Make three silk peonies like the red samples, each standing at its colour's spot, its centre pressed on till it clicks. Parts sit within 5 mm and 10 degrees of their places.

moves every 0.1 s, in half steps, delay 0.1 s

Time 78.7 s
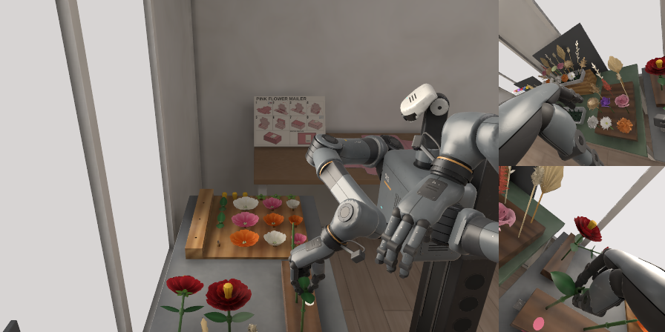C525 R531675447499600501400499507001t516534624i524557625m506545563r486543556e555623537 L568612399500600500580500560096t517513622i529394623m506393625r482393621e649626403

R492502498t502506498i500495498
R502502501i499494498
R509502504t501508498
R511502505i499493498
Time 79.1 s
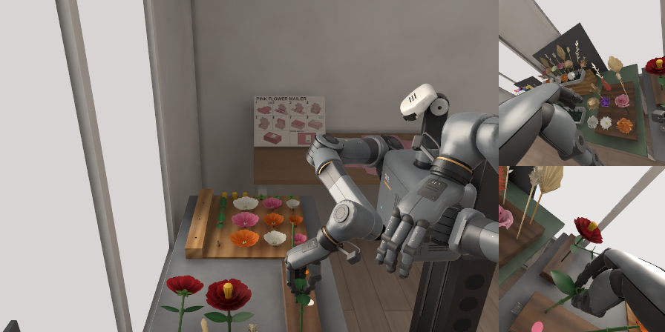C525 R530675447500600501400499507001t517533624i524558625m506544566r487542559e555624536 L568612399500600500580500560096t517513622i529394623m506393625r482393621e649626403

Rm500501499r500500499
R504500500t501504499i499494498m500501500
Rm500500501r500499500
Ri500495498r500500501
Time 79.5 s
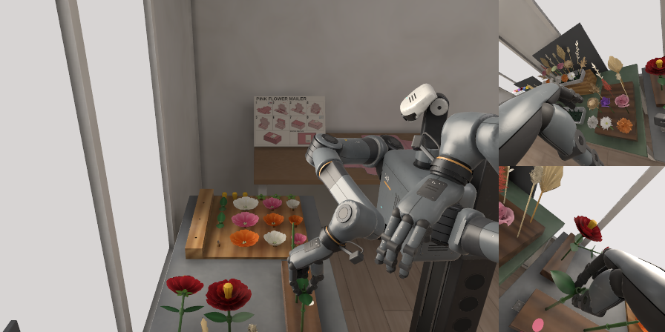C525 R531675447499600501400499507001t517534624i524558625m506545565r487542558e555624537 L568612399500600500580500560096t517513622i529394623m506393625r482393621e649626403

hold
R500502500
R500510500
R500520500
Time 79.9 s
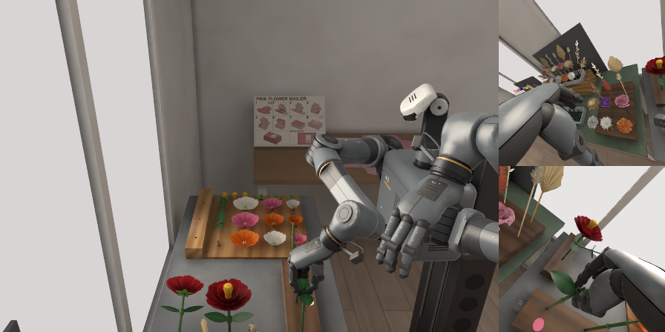C525 R532676447499600501400499507001t517533624i524558625m506544567r487542559e555624537 L568612399500600500580500560096t517513622i529394623m506393625r482393621e649626403

R500530500
R499536502
R499538502
R500534500e504496497
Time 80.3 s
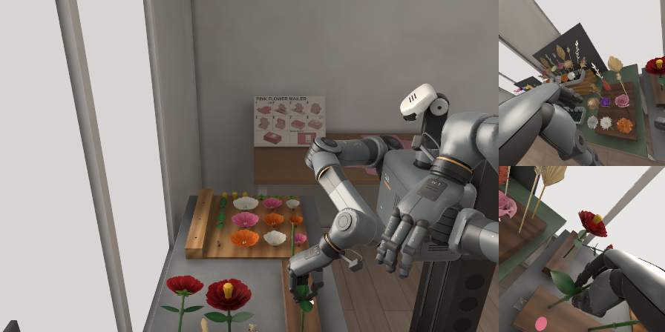C525 R531682447499600501400499507001t517533624i524558625m506544567r487542559e554627536 L568612399500600500580500560096t517513622i529394623m506393625r482393621e649626403

R502526501e506486496
R502516501t501504499i500497499e505486498
R500508500t500501500i500499500
Rt500499500i500501500
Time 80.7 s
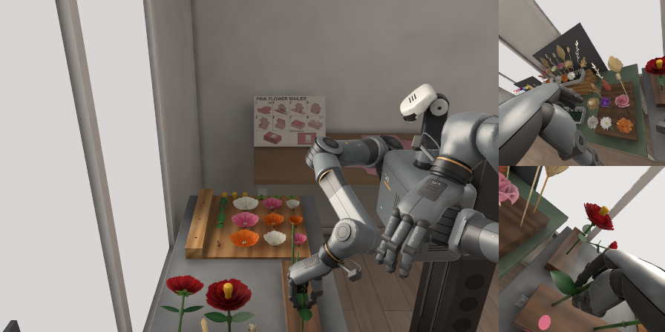C525 R532687447499600501400499507001t517533624i524558625m506544567r487542559e555625536 L568612399500600500580500560096t517513622i529394623m506393625r482393621e649626403

Rt500498500i500501500
Rt500498500i500502500
R502500501t500497500i500502500
Rt500495500i500506500m500500501r500500501
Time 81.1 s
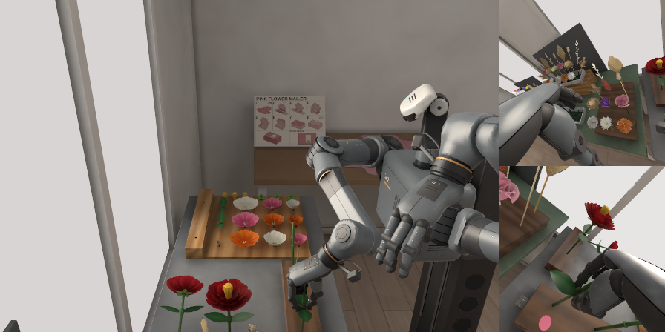C525 R531688447499600501400499507004t516531624i525560625m506544567r487542559e555625536 L568612399500600500580500560096t517513622i529394623m506393625r482393621e649626403

Rt500495500i500507500m500500504r500499504
Rm500500506r500499505
Rm500500506r500499505
Rm500500504r500499504
